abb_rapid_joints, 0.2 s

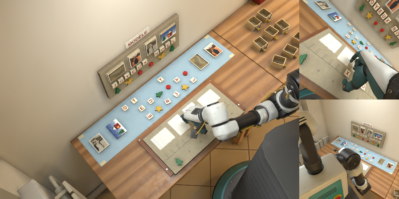R joints -14 13 131 -14 -103 64, 287 -336 55, -7 13 -99, 44 -89 -15, 41, tips 14 8 118, 15 86 119, 6 43 74, -10 40 66, -21 39 59. Torso joints 370. Base. Camera 547 135 1298, -10 -47 -88, -93 35 -8
MoveAbsJ [-14.3,13.4,130.5,-14.0,-103.1,63.8], vmax, fine, tool0;
g_MoveTo 41.2;
Set_thumb [14.2,8.4,117.7];
Set_index [14.9,85.8,118.6];
Set_middle [6.4,43.5,74.2];
Set_ring [-9.9,39.9,66.0];
Set_little [-21.2,39.3,59.2];
Set_torso [370.4];
Set_base [0.0,0.0,0.0];

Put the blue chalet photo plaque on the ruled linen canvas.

MoveAbsJ [-8.6,22.2,126.1,-3.8,-99.7,58.9], vmax, fine, tool0;
g_MoveTo 42.3;
Set_thumb [12.8,7.8,118.9];
Set_index [15.0,85.9,118.9];
Set_middle [6.4,43.5,73.6];
Set_ring [-9.9,39.9,65.6];
Set_little [-20.9,39.3,59.2];
